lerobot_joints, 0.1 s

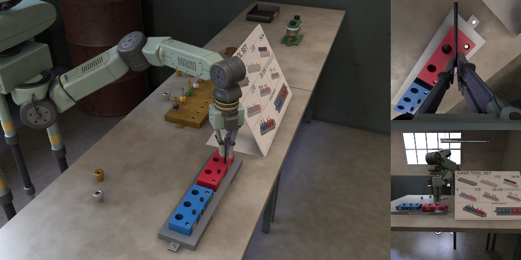R joints -43 116 97 67 63 94 -153, 829 76 92, 0 0 -100, 78 63 0, 4. Torso joints 570. Base. Camera 1118 -765 767, -34 75 -56, 91 41 -1
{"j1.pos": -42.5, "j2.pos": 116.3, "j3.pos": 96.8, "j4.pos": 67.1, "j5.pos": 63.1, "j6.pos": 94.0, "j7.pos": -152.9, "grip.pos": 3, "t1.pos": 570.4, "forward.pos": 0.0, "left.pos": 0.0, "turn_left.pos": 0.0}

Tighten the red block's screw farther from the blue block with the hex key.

{"j1.pos": -42.6, "j2.pos": 115.6, "j3.pos": 96.0, "j4.pos": 67.1, "j5.pos": 63.9, "j6.pos": 94.4, "j7.pos": -145.8, "grip.pos": 0, "t1.pos": 570.2, "forward.pos": -0.1, "left.pos": 0.0, "turn_left.pos": 0.0}
